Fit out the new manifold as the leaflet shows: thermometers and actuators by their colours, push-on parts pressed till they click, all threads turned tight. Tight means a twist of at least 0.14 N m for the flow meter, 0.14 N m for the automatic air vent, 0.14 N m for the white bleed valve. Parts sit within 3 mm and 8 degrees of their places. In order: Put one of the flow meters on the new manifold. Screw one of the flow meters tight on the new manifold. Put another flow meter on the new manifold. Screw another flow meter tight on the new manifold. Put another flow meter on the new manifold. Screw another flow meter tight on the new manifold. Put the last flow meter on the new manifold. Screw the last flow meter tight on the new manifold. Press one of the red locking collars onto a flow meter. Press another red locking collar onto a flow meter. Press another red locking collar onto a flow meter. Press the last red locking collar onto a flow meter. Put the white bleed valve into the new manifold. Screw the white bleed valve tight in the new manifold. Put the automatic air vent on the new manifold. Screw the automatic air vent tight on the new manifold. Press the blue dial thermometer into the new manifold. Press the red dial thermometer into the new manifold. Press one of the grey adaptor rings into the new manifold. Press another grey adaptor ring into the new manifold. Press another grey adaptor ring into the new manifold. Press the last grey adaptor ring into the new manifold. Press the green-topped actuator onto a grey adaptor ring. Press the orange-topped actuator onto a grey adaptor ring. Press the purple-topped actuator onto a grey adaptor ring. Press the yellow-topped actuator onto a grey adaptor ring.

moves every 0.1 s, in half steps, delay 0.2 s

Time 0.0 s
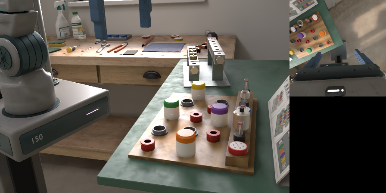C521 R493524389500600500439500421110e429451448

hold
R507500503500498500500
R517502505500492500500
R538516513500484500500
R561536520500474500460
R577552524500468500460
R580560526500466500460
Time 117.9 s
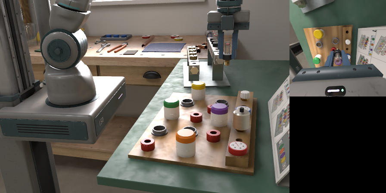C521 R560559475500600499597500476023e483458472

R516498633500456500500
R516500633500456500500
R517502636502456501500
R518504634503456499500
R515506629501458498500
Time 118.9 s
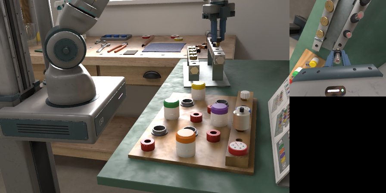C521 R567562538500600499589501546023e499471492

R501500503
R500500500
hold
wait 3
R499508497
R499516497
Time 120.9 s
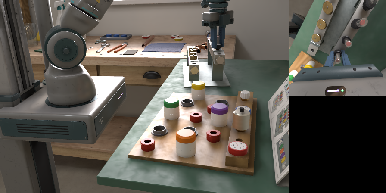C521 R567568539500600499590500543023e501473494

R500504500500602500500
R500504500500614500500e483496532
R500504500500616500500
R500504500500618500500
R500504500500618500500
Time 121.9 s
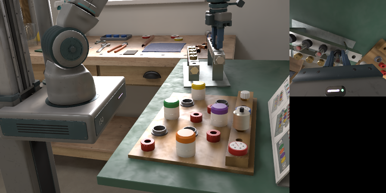C521 R567568540500600500511500401023e494473507

R501506498500616500500
R501506498500616500500e484510535
R501506498500618500500
R499506497498618499500
R499506497500618500500
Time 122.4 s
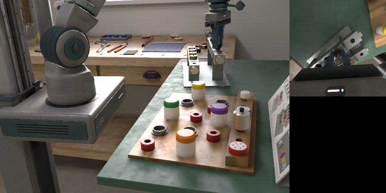C521 R568568540500600500420500439023e491474514

R499506497500616500500
R499506497500612500500
R498506499500594500500
R498506499500570500510
hold
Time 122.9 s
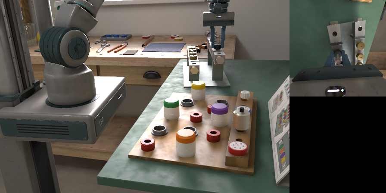C521 R568568540500600500405500531023e488477521

R499506497500504500500
R501500498500476500500
R500498500500452500500
R500498500500422500500
R500498500500398500500
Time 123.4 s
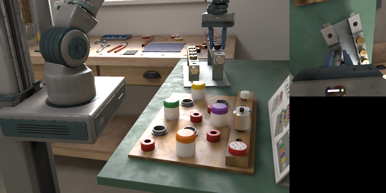C521 R567569539500600500404500529033e488477521

R501498498500388500500
R500498500500386500500
R500498500500386500500e511492478
R500498500500386500500
R500500500500386500500
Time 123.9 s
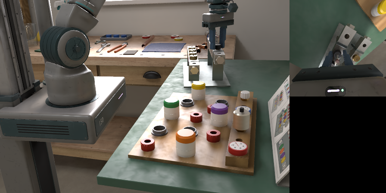C521 R567569539500600499422500438033e491474514

R500500500500386500500
R501500498500386500500
R500500500500386500500
R500500500500386500500
R500498500500386500500
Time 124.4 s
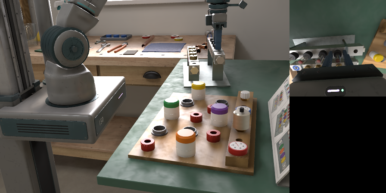C521 R568569539500600499512499401033e494473507

R501498498500386500500
R500500500500386500500
R500500500500386500500
R498500499500386500500
R499500497500386500500e510502480
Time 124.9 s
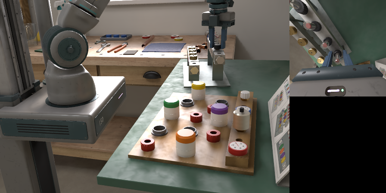C521 R568569540500600500591500459033e498473500

R500500500500390500500
R499498502500408500500
R500498500500432500500
R501500498500464500500
hold
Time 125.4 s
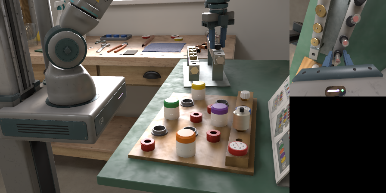C521 R567568539500600500590500543033e501473495

R500500500
R498498499500500500488
hold
hold
hold
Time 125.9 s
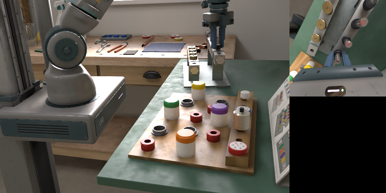C521 R568569539500600500588500548025e501473494

R500500500500524500496
R500500500500550500500
R500500500500580500500
R500500500500602500500
R500500500500612500500
R500500500500614500500
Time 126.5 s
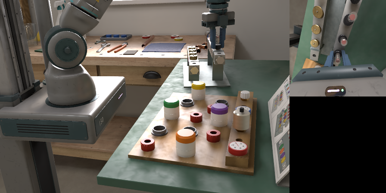C521 R568569539500600500600500508024e499473498

R500500500500616500500
R500500500500616500500
R500500500500616500500
R500500500500614500500
R500500500500614500500
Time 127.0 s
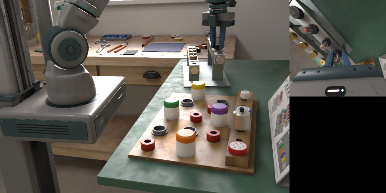C521 R567569539500600500558500419024e496473504

R500500500500616500500e485504533
R500500500500616500500
R500502500500616500500
R500502500500614500500
R500502500500614500500
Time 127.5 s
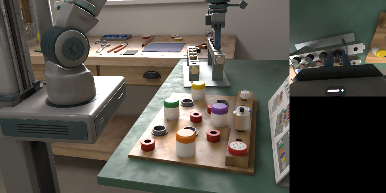C521 R567569540500600499460500408024e492474512

R500502500500616500500
R500502500500616500500
R500502500500616500500
R500502500500612500500
R500502500500592500500e488512530
